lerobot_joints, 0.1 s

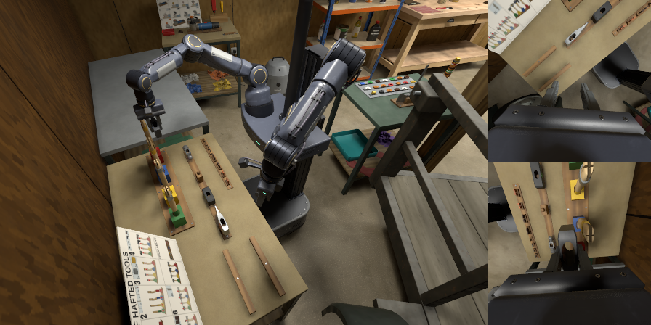R joints 2 59 44 54 -54 90 -55, 610 -94 1079, 0 0 -100, 100 0 0, 27. L joints 46 7 15 101 -10 59 -74, 375 428 1083, 12 -12 -98, -71 -71 0, 43. Torso joints 591. Base. Camera 622 800 1746, -30 -60 -74, -89 45 -1
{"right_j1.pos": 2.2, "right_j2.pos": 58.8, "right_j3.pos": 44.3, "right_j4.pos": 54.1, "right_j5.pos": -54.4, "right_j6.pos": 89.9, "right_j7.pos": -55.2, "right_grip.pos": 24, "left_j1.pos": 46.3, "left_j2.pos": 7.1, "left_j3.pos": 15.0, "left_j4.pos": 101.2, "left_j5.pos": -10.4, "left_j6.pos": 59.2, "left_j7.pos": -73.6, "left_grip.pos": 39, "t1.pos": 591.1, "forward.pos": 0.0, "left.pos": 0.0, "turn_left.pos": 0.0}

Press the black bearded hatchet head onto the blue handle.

{"right_j1.pos": 2.0, "right_j2.pos": 58.5, "right_j3.pos": 44.3, "right_j4.pos": 54.1, "right_j5.pos": -54.4, "right_j6.pos": 90.3, "right_j7.pos": -55.1, "right_grip.pos": 1, "left_j1.pos": 46.3, "left_j2.pos": 7.1, "left_j3.pos": 15.0, "left_j4.pos": 101.3, "left_j5.pos": -10.4, "left_j6.pos": 59.1, "left_j7.pos": -73.7, "left_grip.pos": 39, "t1.pos": 591.4, "forward.pos": 0.2, "left.pos": 0.0, "turn_left.pos": 0.0}
